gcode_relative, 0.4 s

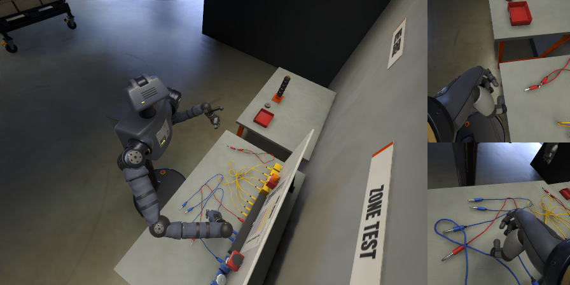R 494 -289 100, -19 -18 -97, -43 90 -8, 16, tips 17 25 107, 17 68 107, 6 43 74, -10 40 66, -22 39 59. L 364 375 138, 44 -42 -79, -9 -90 43, 14, tips 17 -27 107, 17 -67 108, 6 -44 74, -10 -40 66, -21 -39 59. Base. Camera 482 -579 1311, -8 57 -82, 95 29 11

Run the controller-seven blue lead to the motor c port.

T1 G91 G1 X-14.7 Y6.5 Z-23.7 A2.7 B0.1 C27.0 S15.8
T2 G91 G1 X0.0 Y0.0 Z0.0 A0.0 B0.0 C0.0 S13.7
